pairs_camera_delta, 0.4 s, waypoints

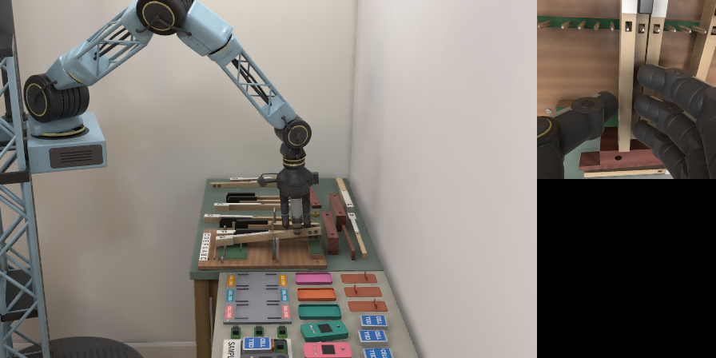R 79 125 1953, 5 91 41, -2 -41 91, 14, tips 0 -20 175, 30 18 178, 0 18 178, -30 18 178. Camera 833, 0 -95 -32

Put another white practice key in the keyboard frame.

position x=+1 y=-14 z=-10 rotation rx=-4.5 ry=-0.5 rz=+1.3 thumb thumb_x=+0 thumb_y=+0 thumb_z=+0 index index_x=+0 index_y=-1 index_z=-1 middle middle_x=+0 middle_y=+0 middle_z=-1 ring ring_x=+0 ring_y=+0 ring_z=+0
